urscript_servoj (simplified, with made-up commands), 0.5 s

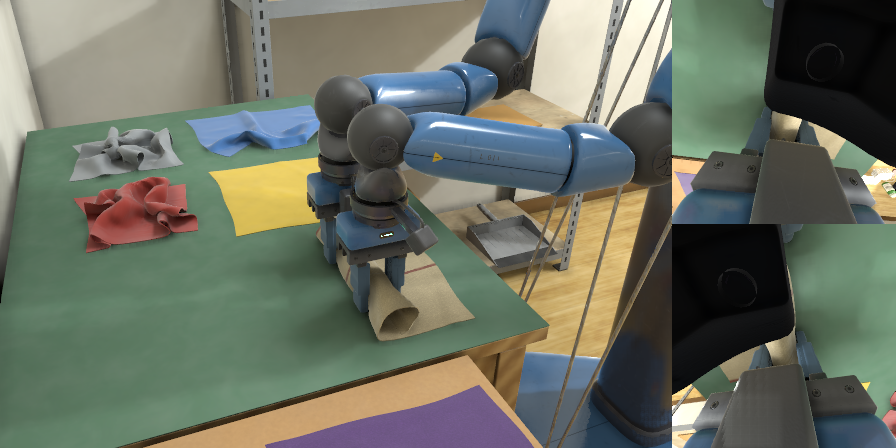R joints -20 19 81 0 -100 -68, 523 -54 815, 0 0 -100, 100 -3 0, 34. L joints -18 19 82 0 -100 -73, 526 68 816, 0 0 -100, -100 3 0, 35. Torso joints 687. Base. Camera 808 668 1312, -30 -81 -50, -93 36 -2
right: servoj([-0.3512, 0.3308, 1.4161, -0.0011, -1.7469, -1.1883])
right: rq_move(161)
left: servoj([-0.3210, 0.3245, 1.4270, -0.0012, -1.7516, -1.2751])
left: rq_move(160)
set_torso([0.687])
set_base([0.000, 0.000, 0.0000])

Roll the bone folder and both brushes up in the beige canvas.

right: servoj([-0.3510, 0.3317, 1.4157, -0.0007, -1.7475, -1.1887])
left: servoj([-0.3207, 0.3245, 1.4270, -0.0010, -1.7524, -1.2754])
left: rq_move(163)
set_base([0.000, 0.000, 0.0001])
